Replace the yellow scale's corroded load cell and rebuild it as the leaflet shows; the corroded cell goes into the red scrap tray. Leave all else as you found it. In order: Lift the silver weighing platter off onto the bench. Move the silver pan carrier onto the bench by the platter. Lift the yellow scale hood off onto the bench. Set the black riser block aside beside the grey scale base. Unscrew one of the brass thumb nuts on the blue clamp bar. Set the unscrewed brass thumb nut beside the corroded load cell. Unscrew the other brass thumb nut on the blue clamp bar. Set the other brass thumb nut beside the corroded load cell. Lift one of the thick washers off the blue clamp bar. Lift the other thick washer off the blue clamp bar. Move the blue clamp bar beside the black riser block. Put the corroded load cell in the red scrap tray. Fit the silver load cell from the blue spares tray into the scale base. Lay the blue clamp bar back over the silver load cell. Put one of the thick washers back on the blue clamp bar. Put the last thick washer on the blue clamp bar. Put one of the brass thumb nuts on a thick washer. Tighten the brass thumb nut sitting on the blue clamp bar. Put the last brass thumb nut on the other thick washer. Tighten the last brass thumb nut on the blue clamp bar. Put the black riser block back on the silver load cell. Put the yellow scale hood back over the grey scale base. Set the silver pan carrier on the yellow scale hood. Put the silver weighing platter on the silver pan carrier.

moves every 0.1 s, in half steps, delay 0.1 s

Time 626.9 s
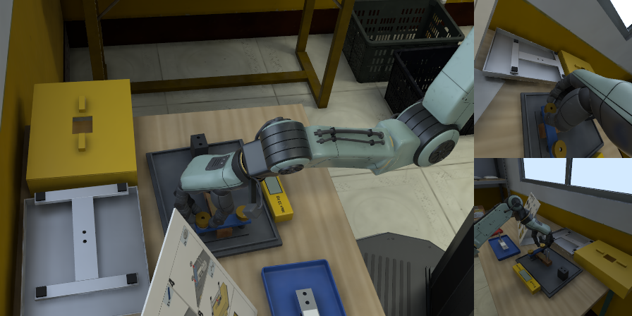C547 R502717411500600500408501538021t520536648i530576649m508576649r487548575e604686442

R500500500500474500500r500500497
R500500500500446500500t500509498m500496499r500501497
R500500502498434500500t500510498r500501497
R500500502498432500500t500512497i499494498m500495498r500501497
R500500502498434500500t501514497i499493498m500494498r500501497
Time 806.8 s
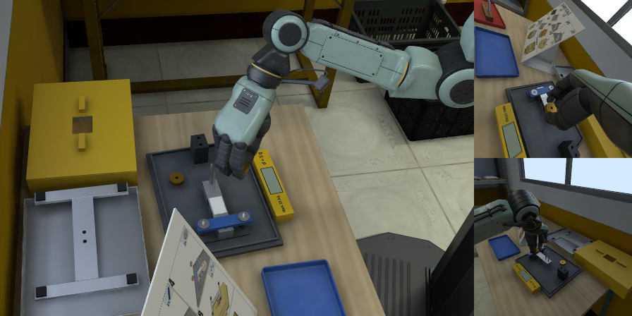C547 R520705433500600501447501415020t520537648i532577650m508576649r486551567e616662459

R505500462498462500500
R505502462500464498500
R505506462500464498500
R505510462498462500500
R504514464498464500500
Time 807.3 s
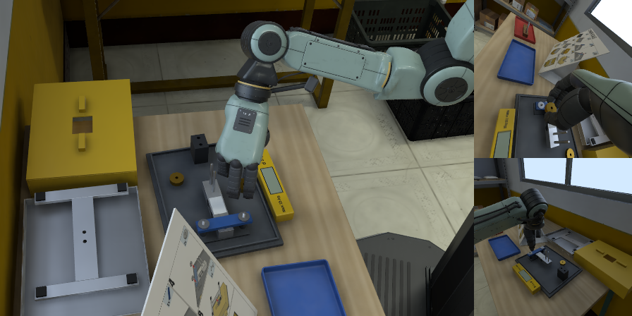C547 R521706422500600500481500402020t520537648i532577650m508576649r486551567e607660457

R504520466500468498500
R501526479500480500500
R502530491
R502520500
R500508502
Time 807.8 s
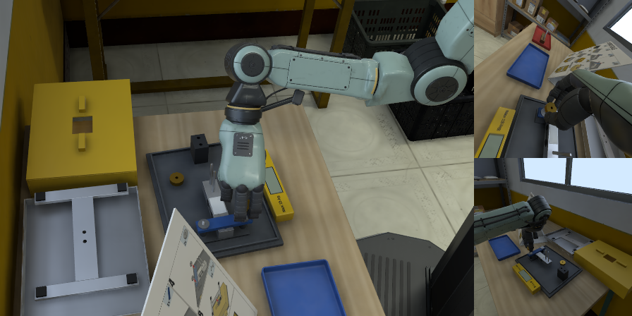C547 R522713417500600500497500400020t520538648i532577650m508576649r486551567e603659456

R499500502500500500500
hold
R500500500
hold
hold
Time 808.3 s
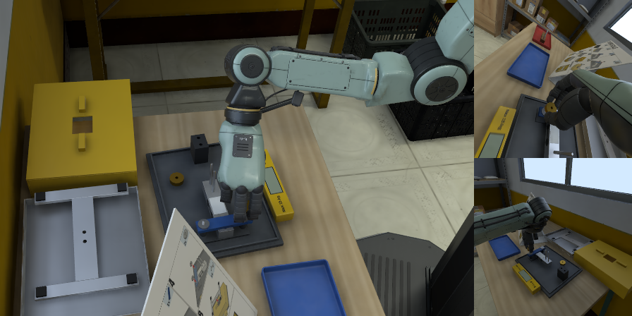C547 R522713417500600500497500400020t520538648i532577650m508576649r486551567e603659456

hold
hold
R502502500
R502508500
R502514500
R500514502
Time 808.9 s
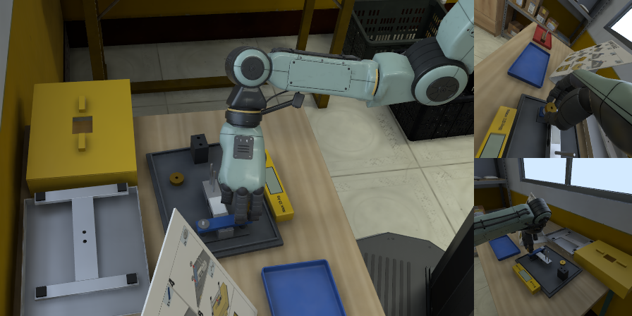C547 R522715417500600500497500400020t520537648i532577650m508576649r486551567e603659456

R500514502
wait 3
Rt503514496i498491498m500494498
Rt503516495i498490497m500493497
hold
Ri498490497
hold
hold
R501500498500512500500
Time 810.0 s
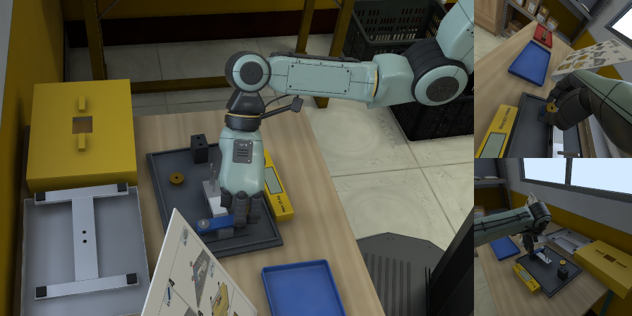C547 R522717417500600500497500400020t520537648i531577650m508576649r486551567e603659456

R501500496500526500500
R501498498500548500500
R501500498500566500500
R501500498500572502500
R501498498499568502500
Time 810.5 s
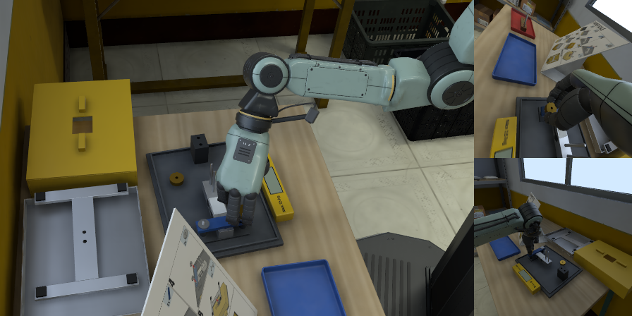C547 R522717417501600500457501410020t520537648i531576649m508575649r486551567e617663456

R501498498499562502500
R501500498500560502500
R501498498500556502500
R501498498500554500500
R500498498500552500500
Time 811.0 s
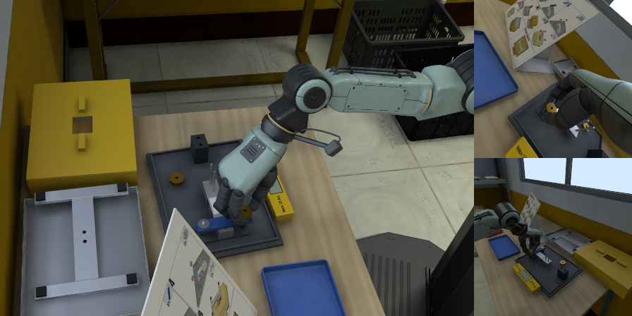C547 R522717417500600500414500448020t519537648i531576649m508576649r486551567e629664457

R500498498500552502500
R501498498500552502500
R501498498500552502500
R500498498500552500500
R500498498500552500500
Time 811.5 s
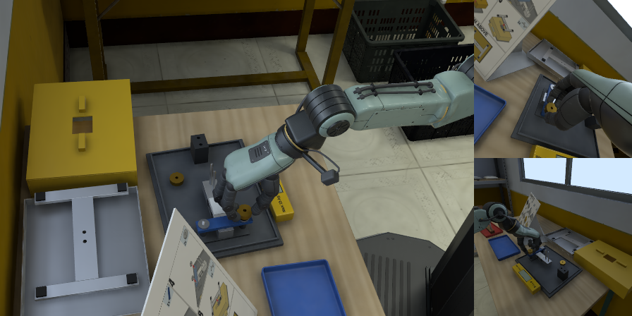C547 R522717416500600500400500496020t520537648i531577650m508576649r486551567e631664456

R501498498500556500500
R501498498500558500500
R500498498502562500500
R500498498502568500500
R500498498502574500500
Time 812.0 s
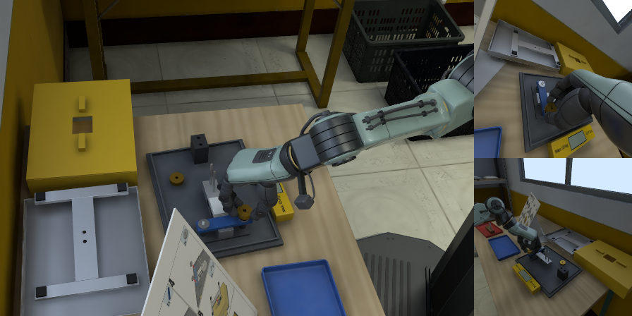C547 R522717416500600499413500550020t520537648i531577650m508576649r486551567e623663450

R500498498500578498500
R500500498500582498500
R500498498501572498500t501509498i499494499m500496499
R500498500501542498500t500501500i500499500m500499500
R500498500501502498500t500499500i500501500m500501500
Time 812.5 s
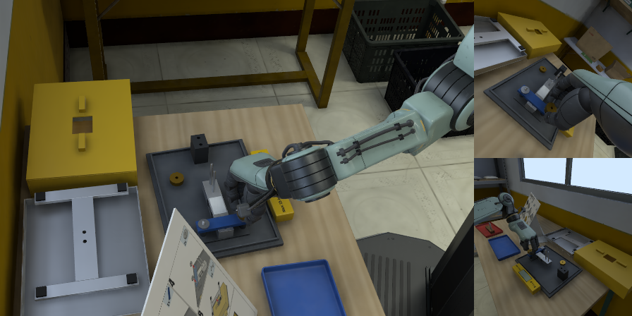C547 R522717416499600500465500594021t520537648i531577650m508576649r486551567e607658438

R502498500500456498500
R502498500500426500500t500500499i500501500m500501500
R502498501500418500500t500499500i500501500m500501500
R500500500498422500500t500497500i500503500m500503500
R500502500499428502500t500496500m500503499
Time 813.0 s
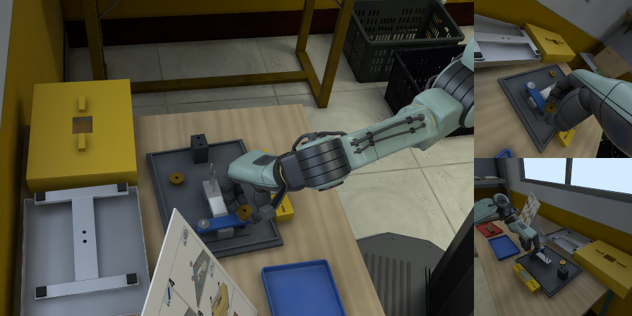C547 R523716416501600500423501564025t520535648i531579650m508579650r486551567e621663449

R500502500499434502500t500498500i500501500
R500500502499440502500t500498500m500501500r500498505
R501500504499442502500r501497508
R500500502498444500500i499500500m500500501r501497508
R500500500498448500500m500500501r500499507
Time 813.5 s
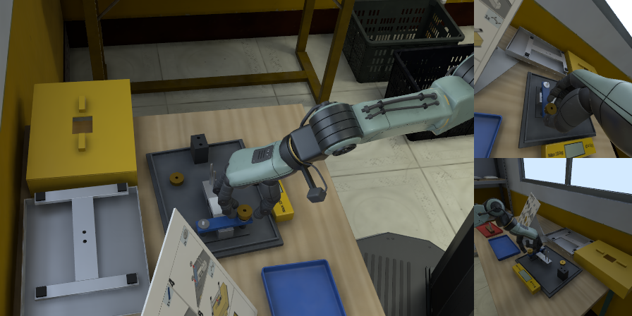C547 R522717416500600500400500507030t520531648i531581650m508581649r486549573e630664456

R498500500498448500500
R499500502500448500500r500500503
R500500502500450500500
R500500500498450500500
R498500500498448500500
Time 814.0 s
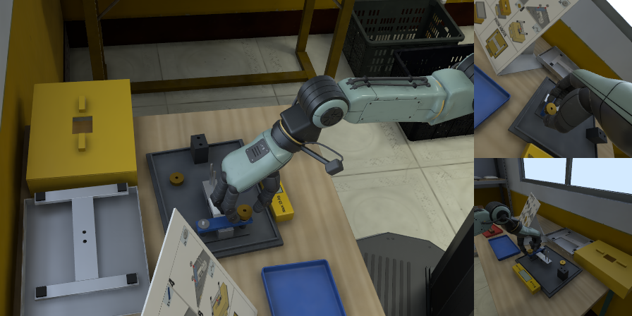C547 R522717416500600500409500458031t520531648i530581650m508581650r487548579e630664457

R499502502500446500500
R500500502500444500500
R500500500500440498500
R498500500500438498500
R498500500500434498500
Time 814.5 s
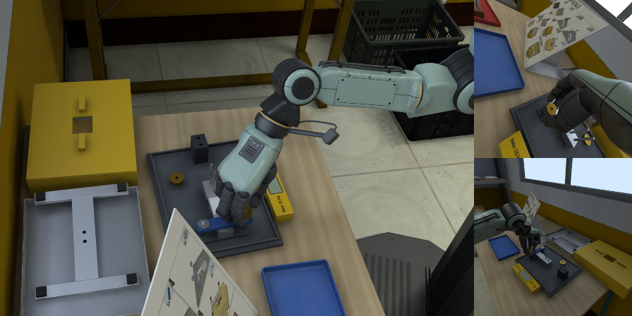C547 R522717416499600500444499417031t520531648i530581650m508581650r487548579e618663457

R498500500501428498500
R498500500502422500500
R500500500500416498500
R500500500501412498500i500499500m500499500
R498500500501412498500t500503501i500496500m500495500
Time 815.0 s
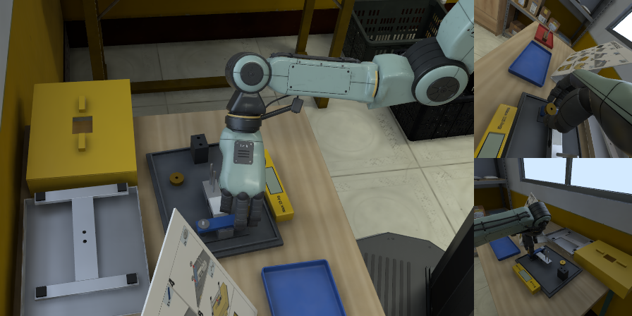C547 R522717416499600499516500401031t520531648i530581650m508581650r487548579e595656454

R500500498501412498500i500495500m500495500
R500498498501428498500t500504500i500495500m500495500
R500496500501458498500t500506500i500496500m500496500
R500498502502504500500t500507498i500497499m500498499
R502500501502552500500t501513496i499495498m500495497r500500497
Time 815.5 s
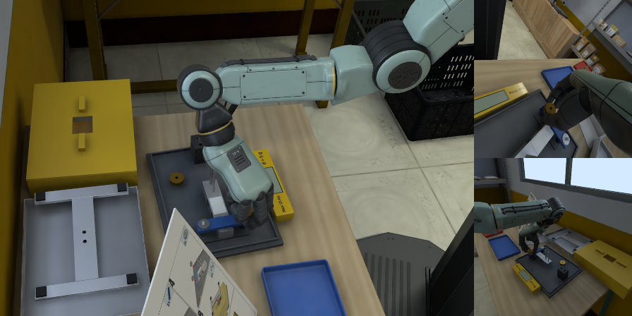C547 R521717416500600499568499427023t520534649i531576650m508575650r487548579e582648450

R502500501502580500500t501516495i499493498m500494497r500500496
R502498501500588500500t502517495i499492497m500493497
R502498501500590500500t503516495r500500496
R504498499500588500500
R504498499500584500500i498493498r500500497
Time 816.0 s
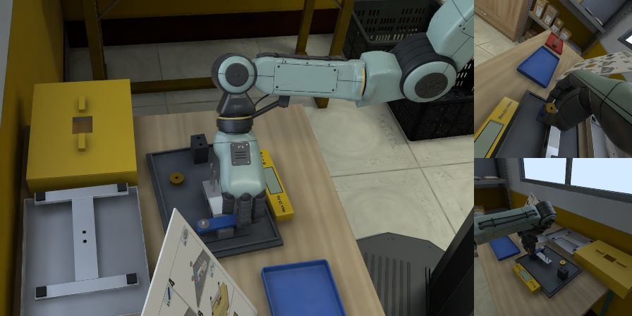C547 R522717417501600500498500400020t518536648i531575649m508575649r487548574e605659456

R504498499499580502500r500501497
R504498499500572502500
R504496499500566502500t505516496r500501497
R502498500500562502500
R501498498500558502500i499492498r500501498
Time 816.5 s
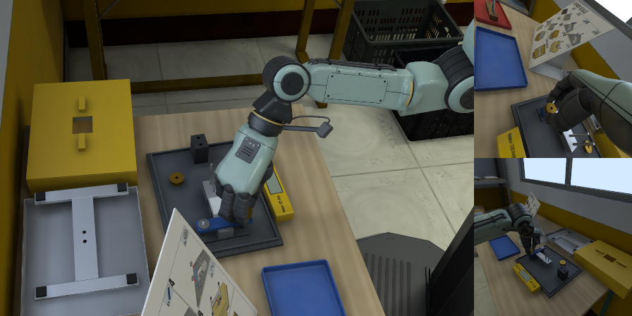C547 R522717417500600500434500425020t518536648i531576650m508575649r487549570e624664457

R503496497500554502500
R503496497500552500500
R501498498500552500500r500502499
R501498498500554502500
R503498497500554502500
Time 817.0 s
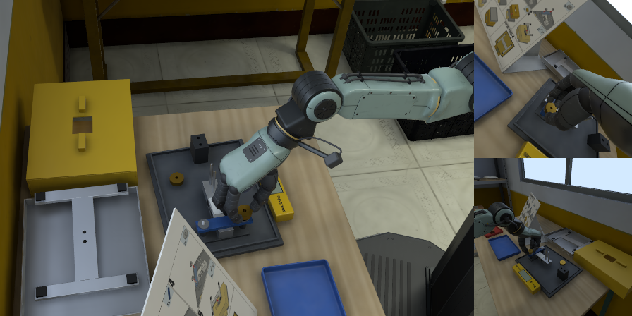C547 R522717417500600499405500468020t519537648i531576650m508575649r487551568e631664457

R501498496502552500500
R501498496502552500500
R501496496500556500500
R501498496500558500500
R501498496502556500500
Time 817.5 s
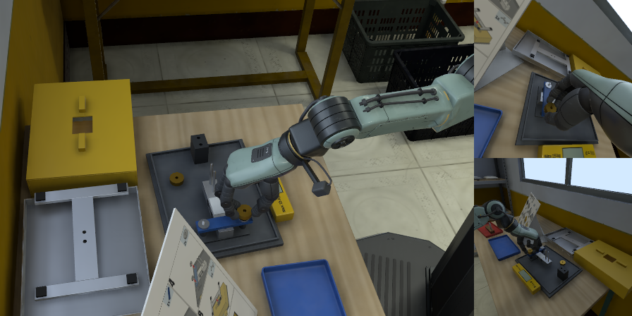C547 R522717417500600499402500520019t519537648i531576650m508575649r487552567e629664455

R501498496502562500500
R499498496502570500500
R499498496502574500500t505515496i498490497
R499498496501578498500
R499498496500582498500t504514496i498491497
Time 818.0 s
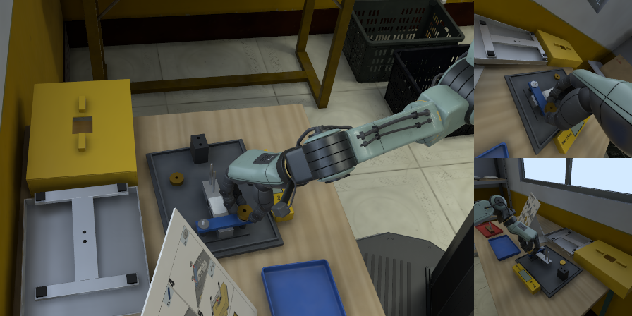C547 R522717416499600499434500575019t520537648i531576650m508575649r487552567e615661444

R499496496502566500500t501507498i499496499m500497499
R499496496502536500500t499500500i501500500m500501500
R500498498501516498500t499500500i500501500
Rt500499500
Rt500499500i499501500m500501500
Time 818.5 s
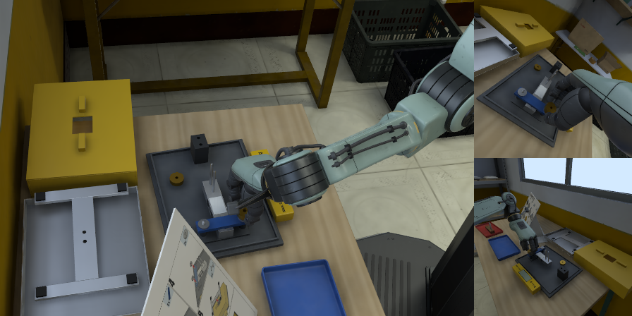C547 R522717416500600500470500595023t519536649i532578650m508577650r487552567e606658438

Rt500498500i500501500
Rt501496500i500504500m500504500
R500498500m500504500
R500498500500488500500t500498500
R500500500500456500500t500499500r500498505
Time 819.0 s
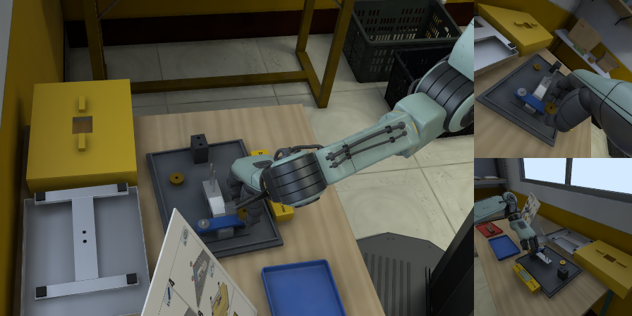C547 R522717416500600500468500595031t520532649i531582650m508581650r487552567e607658438

R500502502500428500500i499499500r500499506
R503500503499420502500r500499506
R502498501499422502500r500499506
R500500502499424502500t500499500r500499505
R499500502499432502500r500498505
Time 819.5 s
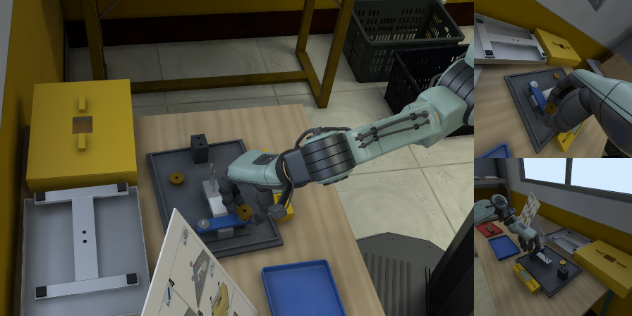C547 R522717416501600500416501555031t520531648i530581650m508582650r487550576e623663451

R500500502500440502500
R500500502500442502500
R500500502498444500500
R500500502498446500500
R498500500498448500500
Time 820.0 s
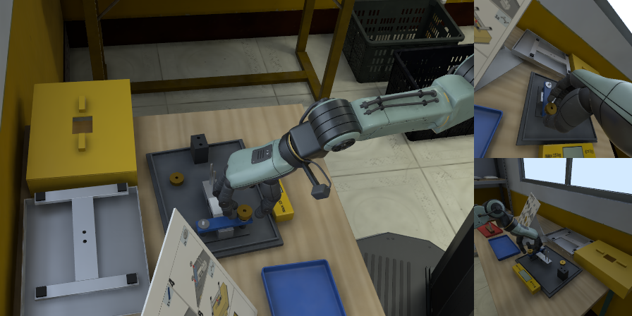C547 R522717416501600500400501500032t520530649i530581650m508582650r487548580e631664456

R500500500498450500500
R500500502498450500500
R499500502498450500500
R498500500500448500500
R500500500500448500500
